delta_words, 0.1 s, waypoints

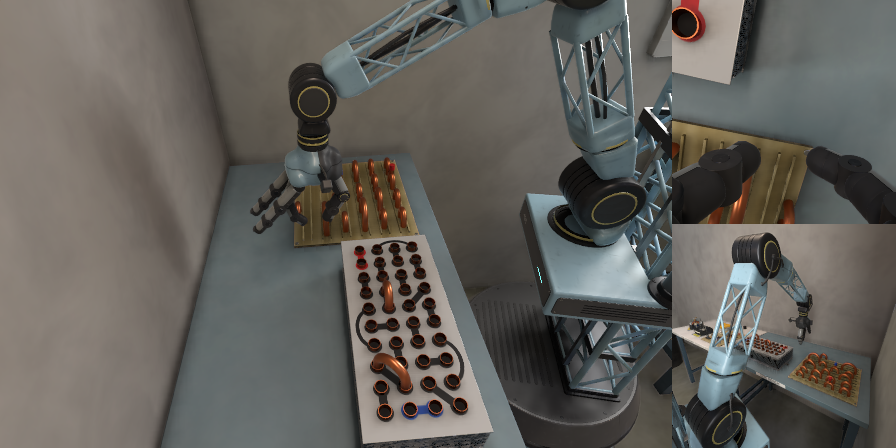R -72 562 667, -6 100 -2, -97 -6 -25, 33, tips 0 -30 176, 30 125 157, 0 27 178, -30 125 157. Base. Camera 694, -3 66 75, 100 5 0

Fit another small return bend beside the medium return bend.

R left 28 down 8 away 73 cw 4 close 1t500500500i500500500m500500500r500500500 B500500500
